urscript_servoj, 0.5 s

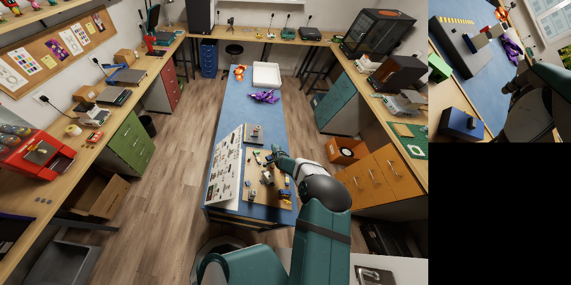R joints -58 66 80 -18 -21, 436 616 892, 34 14 -93, 25 94 24, 67, tips 15 -9 123, 15 103 124, 6 43 74. Torso joints 743. Base. Head 77 55. Camera -44 244 1684, 13 56 -82, 98 -22 0
servoj([-1.0190, 1.1434, 1.3914, -0.3200, -0.3609])
rq_move(77)
set_thumb([0.015, -0.009, 0.123])
set_index([0.015, 0.103, 0.124])
set_middle([0.006, 0.043, 0.074])
set_torso([0.743])
set_base([0.000, 0.000, 0.0000])
set_head([1.3485, 0.9599])

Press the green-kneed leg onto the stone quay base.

servoj([-0.9829, 1.1380, 1.4561, -0.4393, 0.1714])
set_index([0.015, 0.102, 0.125])
set_base([0.000, 0.000, 0.0001])
